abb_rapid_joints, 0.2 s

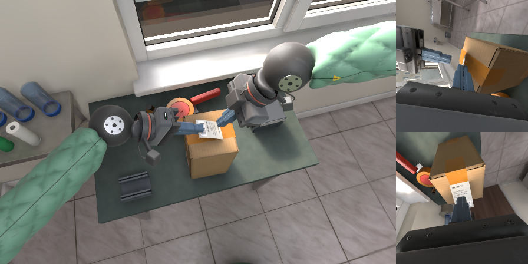R joints 114 31 -120 110 -65 41 -21, 727 39 304, 4 47 -88, -100 8 0, 0. L joints 71 54 -78 108 133 -48 -155, 731 102 286, -7 -90 -42, 3 42 -91, 0. Torso joints 695. Base. Camera 506 178 805, 38 -13 -91, -27 -96 3
T_ROB_R: MoveAbsJ [113.9,30.8,-119.7,109.6,-65.3,40.9,-20.9], vmax, fine, tool0;
T_ROB_R: g_MoveTo 0.0;
T_ROB_L: MoveAbsJ [70.9,54.1,-77.7,107.7,132.9,-47.8,-154.8], vmax, fine, tool0;
T_ROB_L: g_MoveTo 0.3;
Set_torso [695.3];
Set_base [0.0,0.0,0.0];

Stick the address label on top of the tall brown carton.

T_ROB_R: MoveAbsJ [113.9,30.7,-119.7,109.7,-65.4,40.7,-20.8], vmax, fine, tool0;
T_ROB_L: MoveAbsJ [70.2,53.9,-76.9,107.7,132.4,-48.0,-154.5], vmax, fine, tool0;
T_ROB_L: g_MoveTo 0.4;
Set_base [0.1,0.1,0.0];
